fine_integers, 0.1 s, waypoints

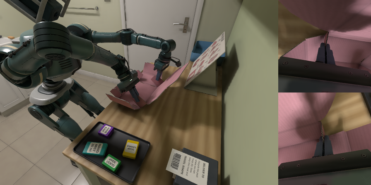R 505 -74 59, 51 -20 -84, -33 -94 2, 2. L 582 138 68, -19 3 -98, -35 -94 4, 2. Base. Camera 643 -589 509, -20 77 -61, 97 23 -2
50487,-7395,5920,28676,-4723,8458,224,58227,13766,6834,30727,-5563,-3065,205,0,0,0

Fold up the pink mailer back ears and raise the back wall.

50531,-7412,5921,28679,-4771,8400,2624,58032,13720,6434,30667,-5638,-3123,0,-20,27,0
